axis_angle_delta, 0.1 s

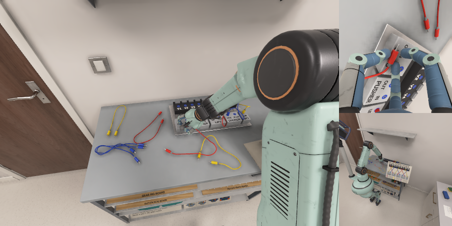R 510 76 922, 36 32 -88, 92 4 39, 23, tips 0 -19 147, 17 10 147, -17 10 147. Base. Camera 52 202 1523, 67 -7 -74, -10 -99 0

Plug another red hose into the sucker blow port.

position: 0.0 -0.1 -0.1; rotation: 0.74 -0.55 0.39 11.8; gripper: 2.2; thumb: 0.0 0.0 0.0; index: 0.0 0.0 0.0; middle: 0.0 0.0 0.0
base: 0.0 0.0 0.0
